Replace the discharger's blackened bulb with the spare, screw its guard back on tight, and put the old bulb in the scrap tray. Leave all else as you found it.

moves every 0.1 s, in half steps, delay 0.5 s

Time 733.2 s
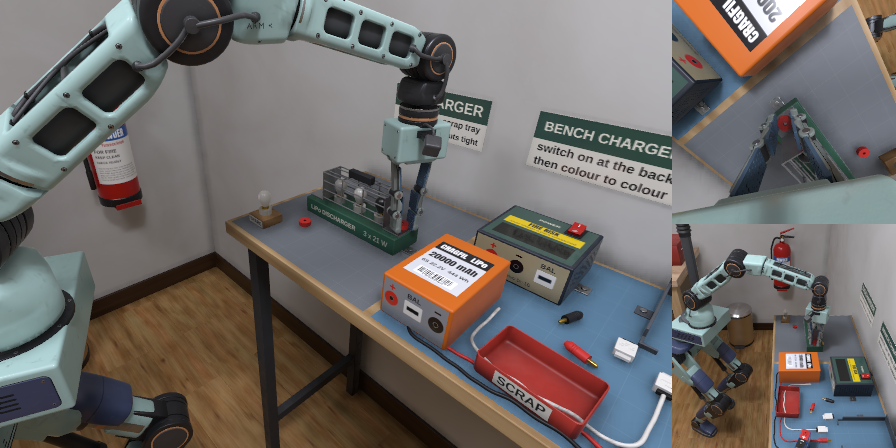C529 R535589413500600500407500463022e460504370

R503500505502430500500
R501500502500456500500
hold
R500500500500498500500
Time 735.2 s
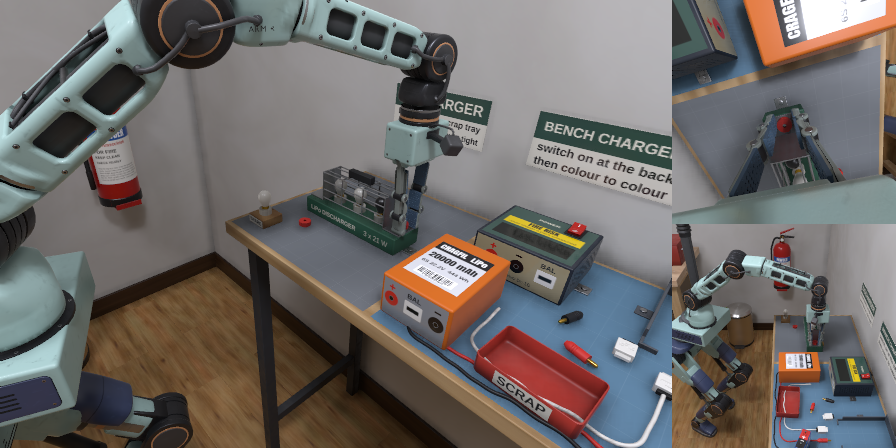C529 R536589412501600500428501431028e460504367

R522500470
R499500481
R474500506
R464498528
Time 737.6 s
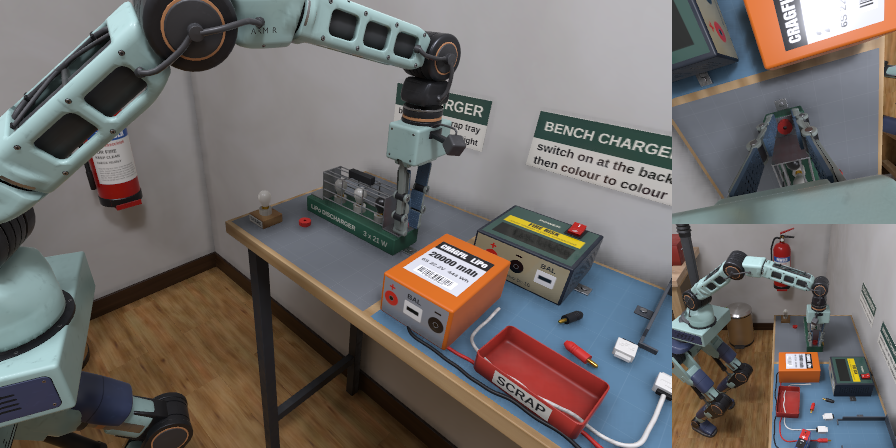C529 R536588412501600500428501431028e461505367

R522500470
R499500479
R474498506
R465498526
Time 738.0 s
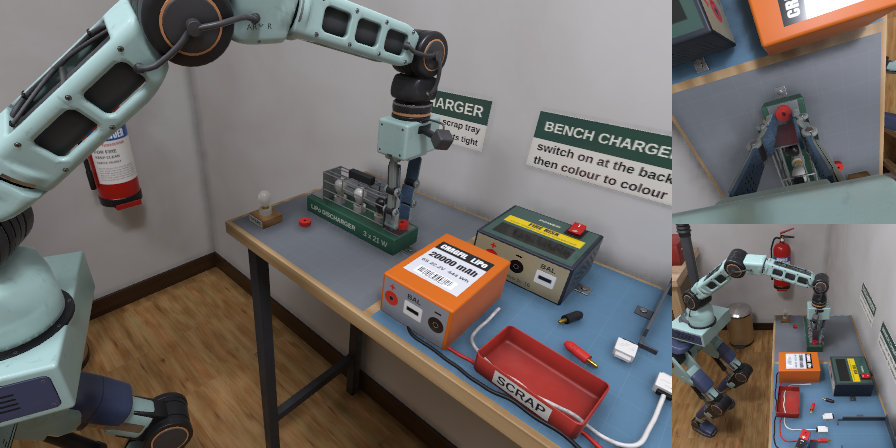C529 R533588416500600499428500430028e460504370

R476500529
R503500519
R526500494
R536500472
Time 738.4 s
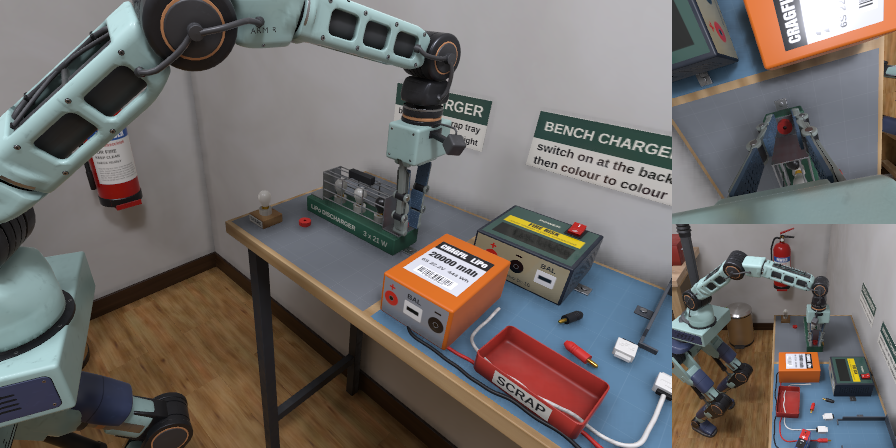C529 R536588412501600500428501431028e461505367

R524500471
R499500481
R472500505
R465498526
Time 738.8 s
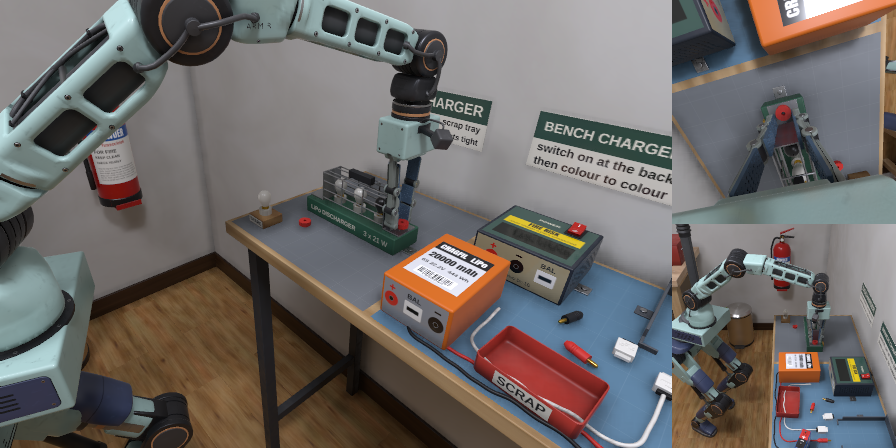C529 R533588416500600499428499430028e460504370

R478500530
R501500519
R526500494
R535500474
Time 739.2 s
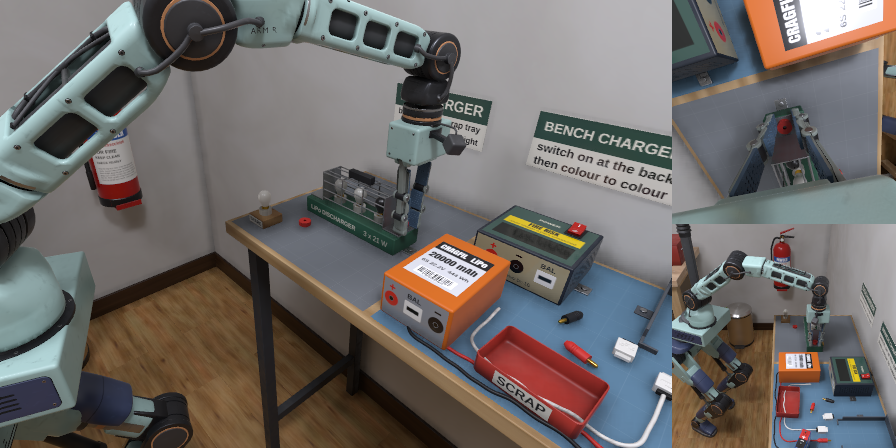C529 R536588412501600500428501431028e461505367

R522500470
R499500481
R474500506
R465500526
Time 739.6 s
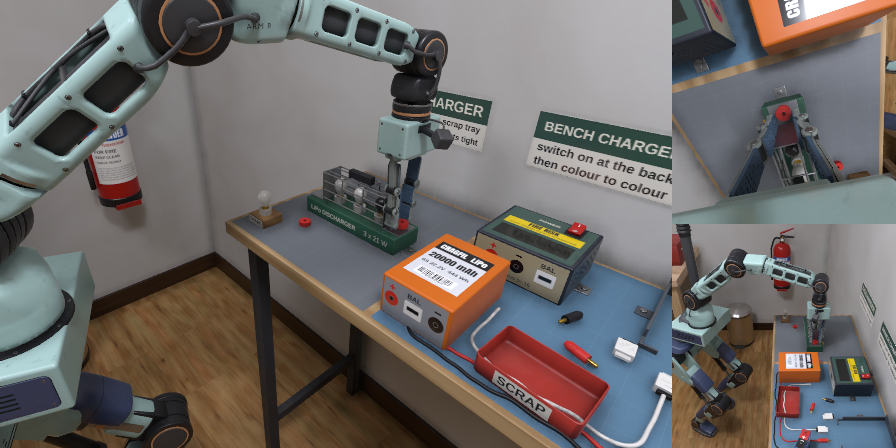C529 R533588417500600500428500430028e460504370

R476500529
R501500519
R521500499
R529500483
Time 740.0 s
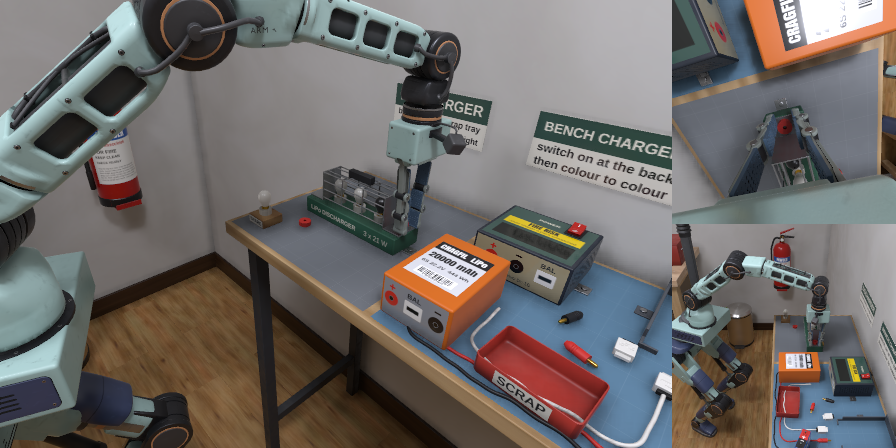C529 R536588412501600500428501431028e461505367

R526500486
hold
hold
hold
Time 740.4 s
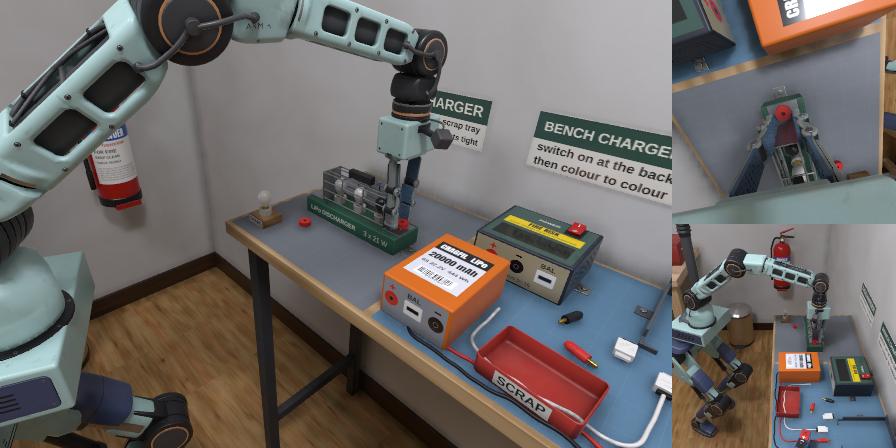C529 R533588416500600499428499430028e460504370

R504500491
R496500483
R480500499
R468498523
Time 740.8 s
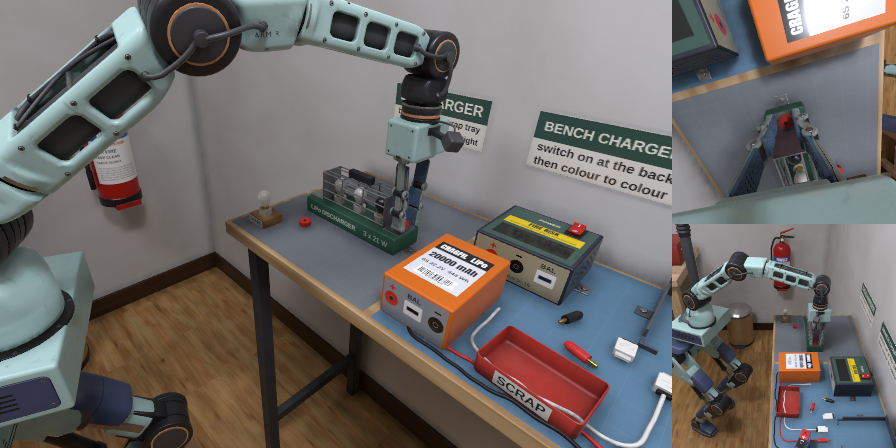C529 R536588414499600499428499430028e462507369

R481498528
R501500519
R526500494
R535502474
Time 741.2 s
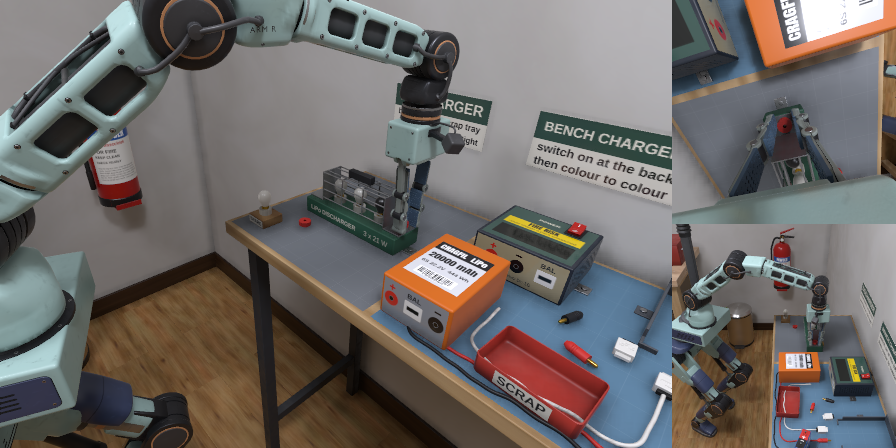C529 R536588412501600500428501431028e461505368

R522500470
R497500481
R474498506
R465498526
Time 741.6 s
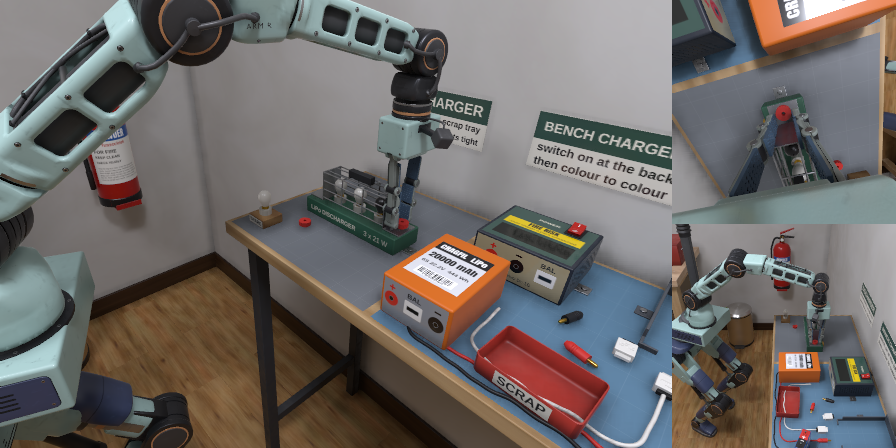C529 R533588416500600499428499430028e460504370

R476500531
R501500519
R526500494
R535500474
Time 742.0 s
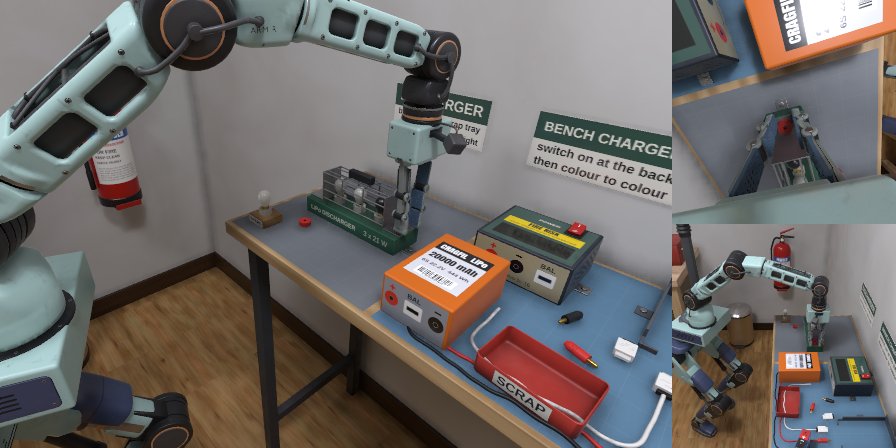C529 R536588412501600500428501431028e461505367

R522500470
R497500481
R474498506
R465498526
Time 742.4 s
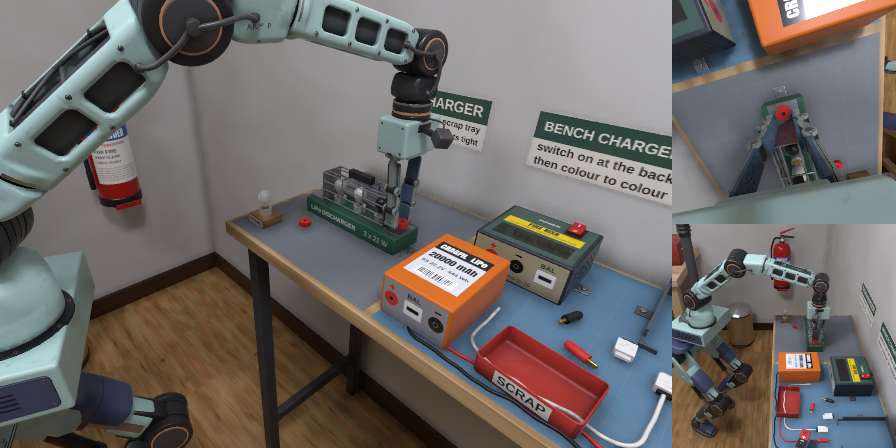C529 R533588416500600499428499431028e460504370

R476500529
R501500519
R526500494
R535500474
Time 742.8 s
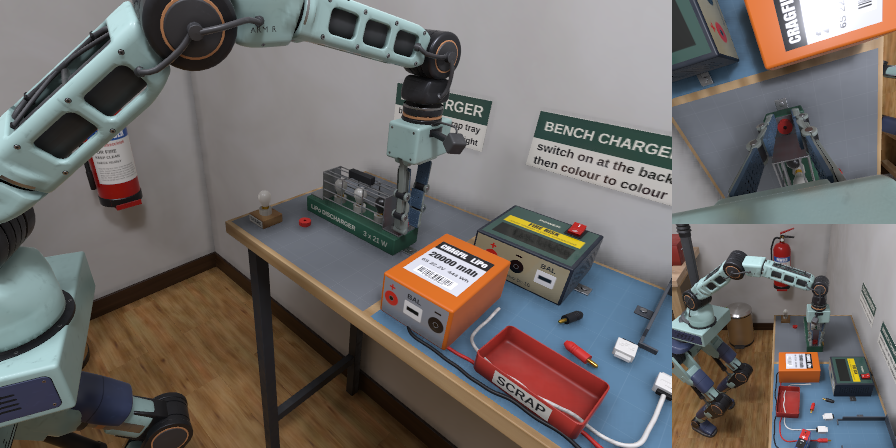C529 R536588412501600500428501431028e461505368

R522500470
R499500479
R474500506
R464500528
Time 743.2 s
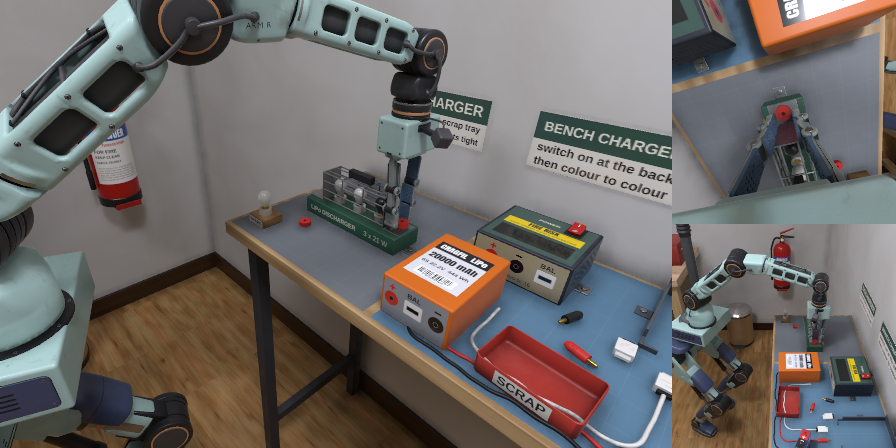C529 R533587417500600500428500430028e460504370

R476500529
R501500519
R526500494
R535500474
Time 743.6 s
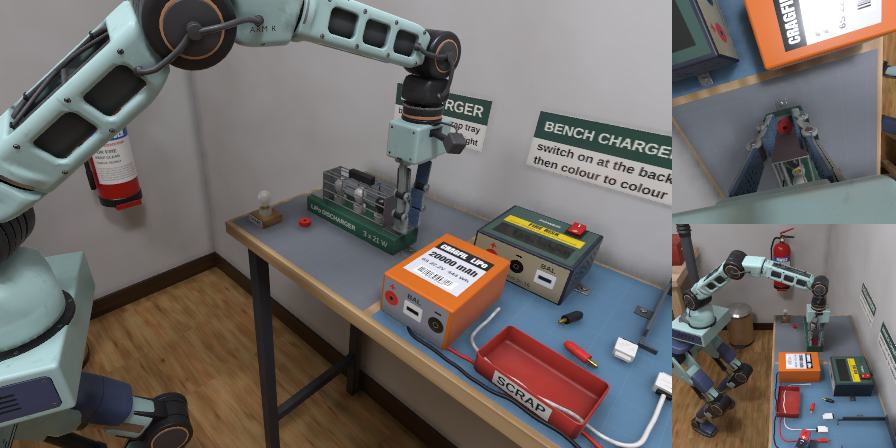C529 R536588411500600500428500431028e461505367

R522502470
R499502481
R474500506
R464498528
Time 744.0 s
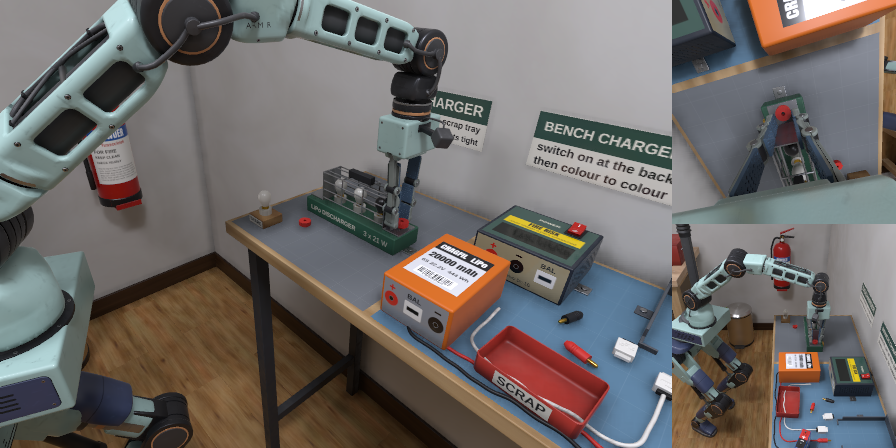C529 R533587416500600499428499430028e459504370

R476498531
R503498519
R529502493
R533502473
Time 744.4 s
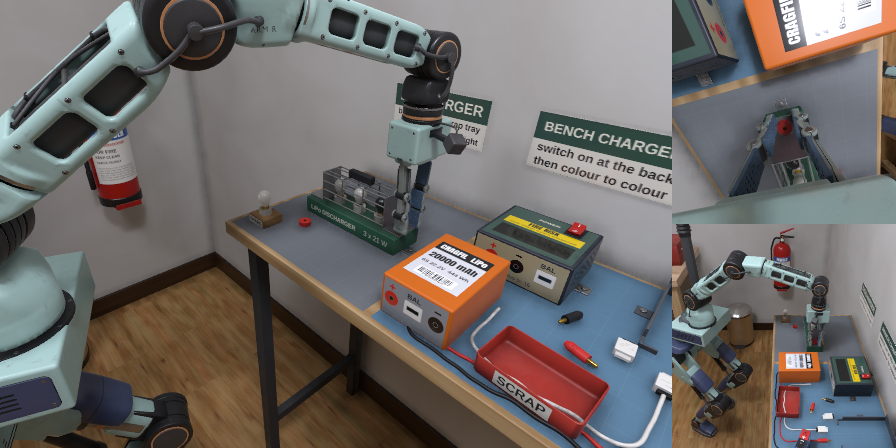C529 R536588411501600500428501431028e461505368

R522500470
R496500483
R471498507
R465500526
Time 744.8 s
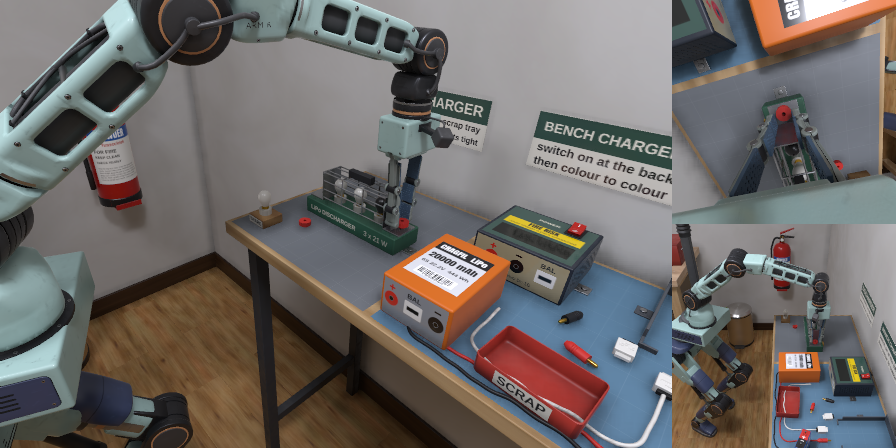C529 R533587417501600500428500430027e459504370

R481500528
R506500518
R523500498
R525500483500500500493
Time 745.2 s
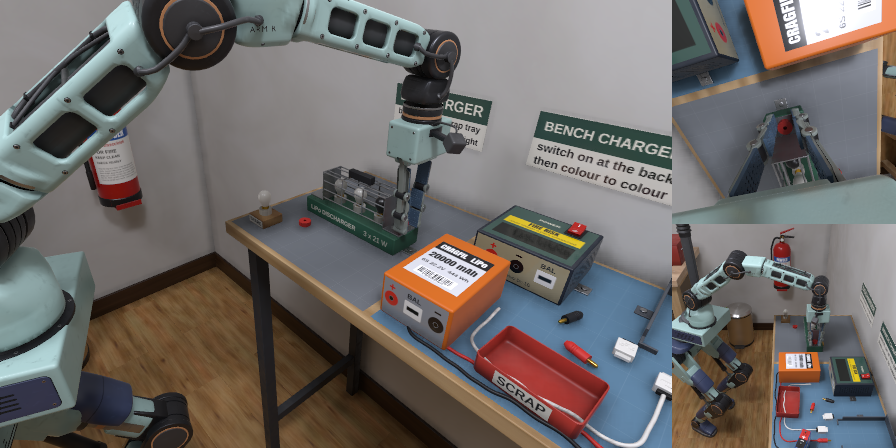C529 R536588411500600500428500430028e461505368

R519500482
R502500490
hold
hold
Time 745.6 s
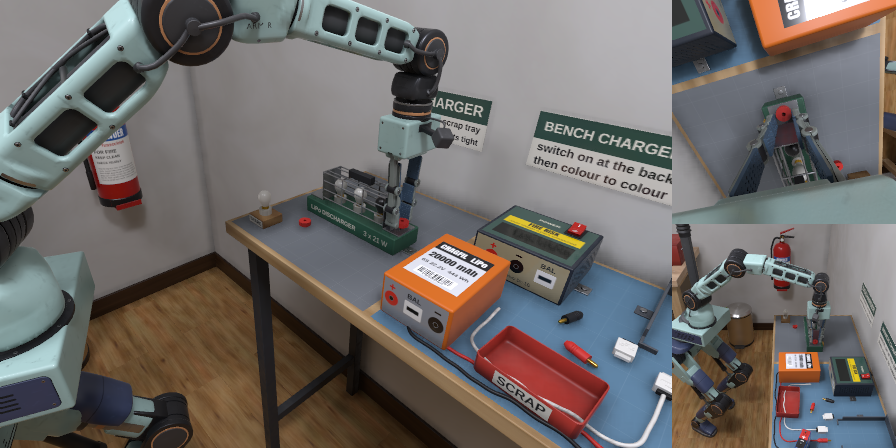C529 R533587417500600500428500430027e460504370

R502498499500500500496
R502496499
R502494499
hold
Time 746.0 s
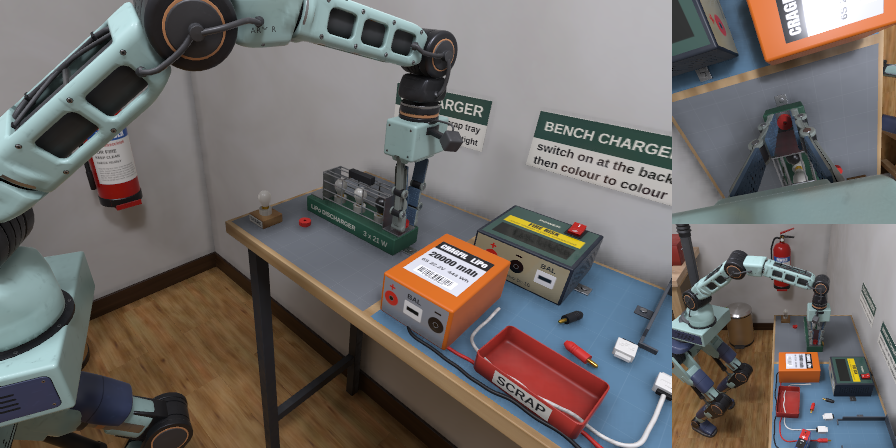C529 R535588413500600500428500430024e461505369

R500496498
hold
hold
hold
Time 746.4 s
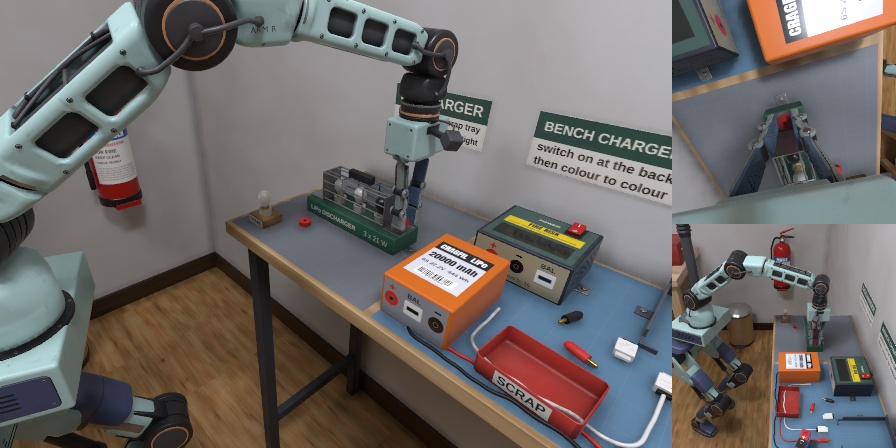C529 R536587413500600500428500430024e461505369

R501484496
R500470494
R490468481
R477480469
R455488458500504500500
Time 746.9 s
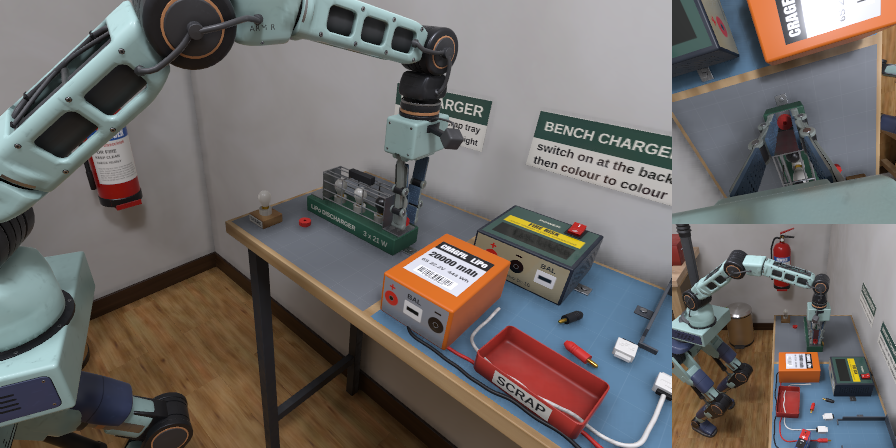C529 R536587413500600500428500430024e461505368

R436498457500508500500
R426514473500512500500
R426532492500514502500
R449552500500516502500
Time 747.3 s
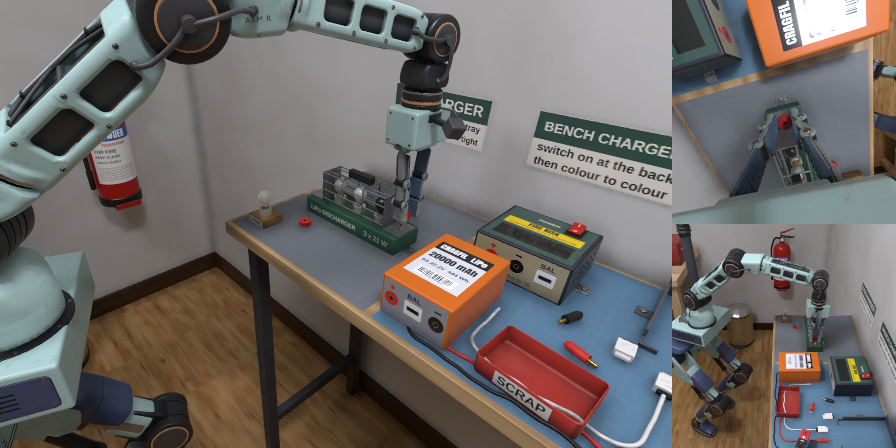C529 R535582411500600500428500430024e459503367

R475564500500516502500
R492558500500512502500
R498542501500506500500
R500530500
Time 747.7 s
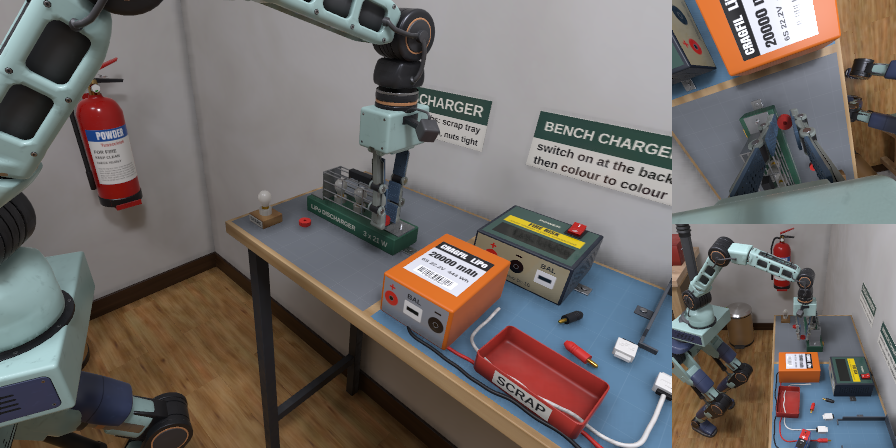C529 R525581403501600500425501433024e448491361

R500524500
R500512500
hold
hold
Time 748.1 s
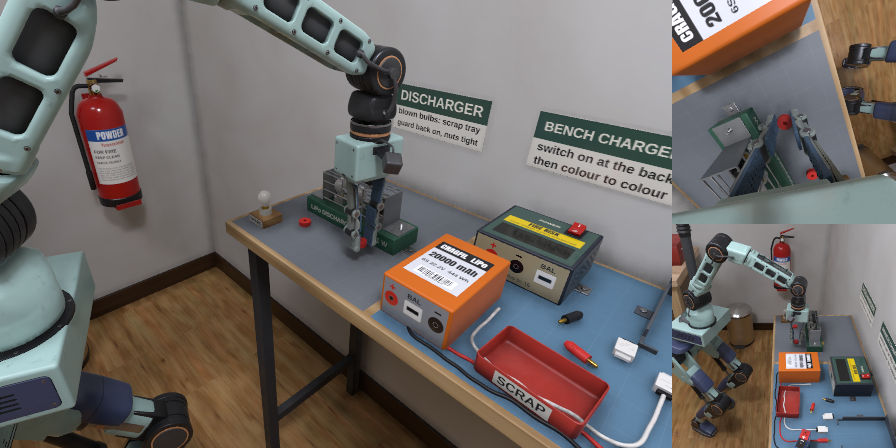C529 R515594403500600500418500443024e446490361

R500504500500500500512
hold
hold
hold
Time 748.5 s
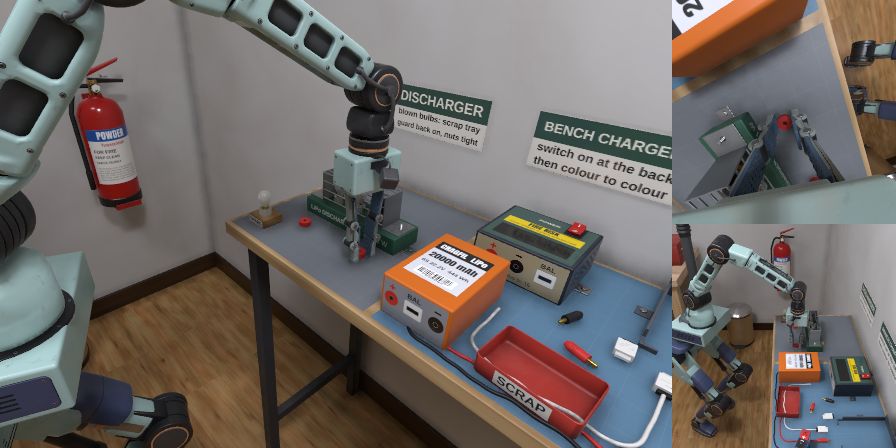C529 R515598403501600500417500444024e447491361

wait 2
R502502500
hold
R500490500
R500472500
R500452500504510499500
R500440502510528500500
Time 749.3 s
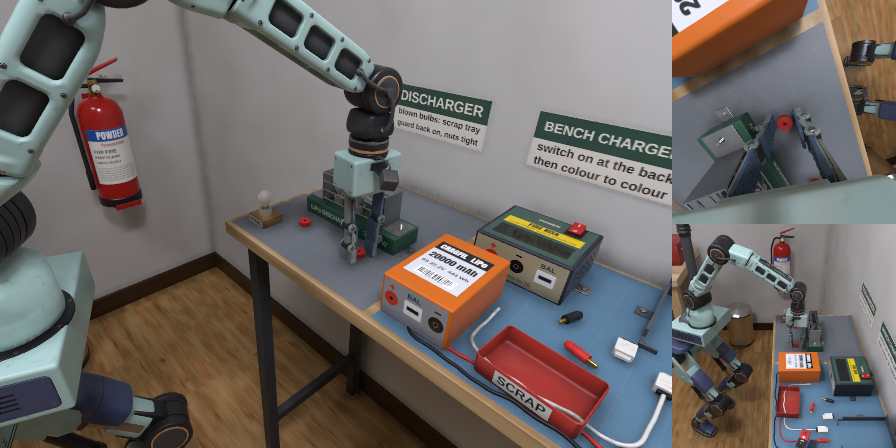C529 R515599403500600500417500444036e447491361

R497432503515544500500
R494430509517552498500
R487430517519556499500
R482436524519558499500
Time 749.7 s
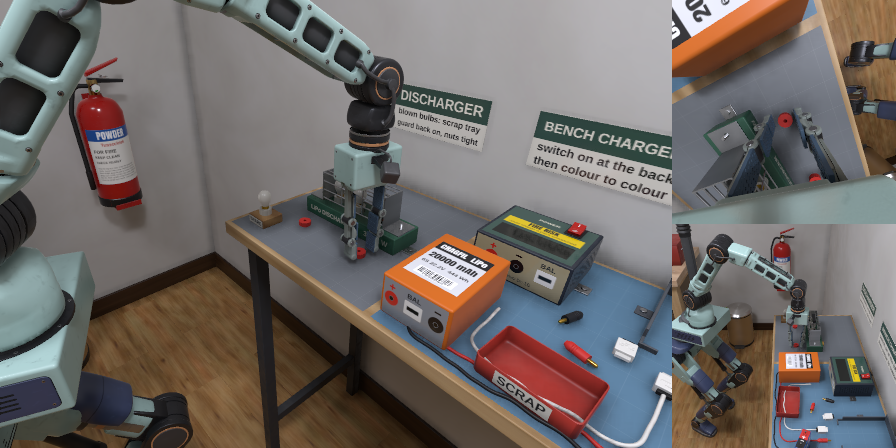C529 R515596403501600500417500444036e446490361

R480440532519558499500
R480446538519556497500
R486458546519558499513
R493472552521558499500
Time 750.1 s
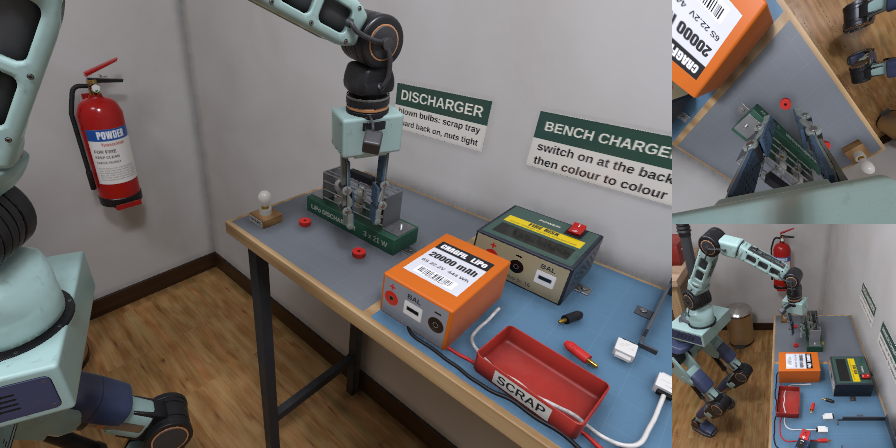C529 R514580405504599511403506476036e438485358

R502486558521556499530
R509500564519556499500
R512508561517550498517
R511510546513538497500
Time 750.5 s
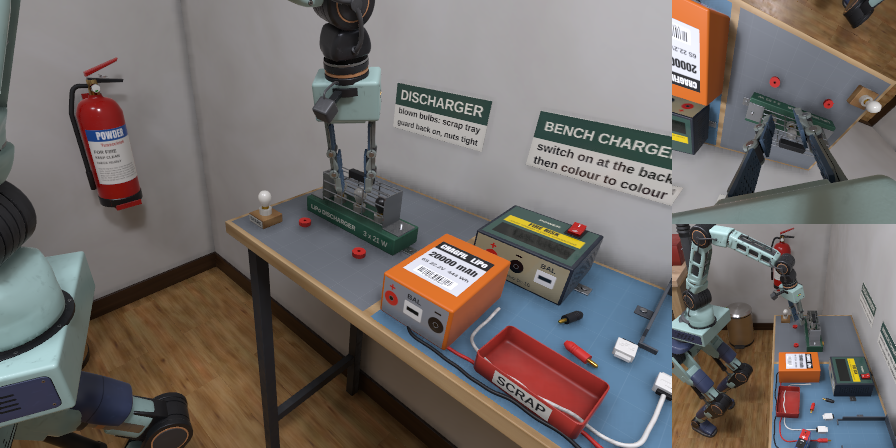C529 R510567412513597522403508521036e426479358

R505504528509526498500
R503502513
hold
hold
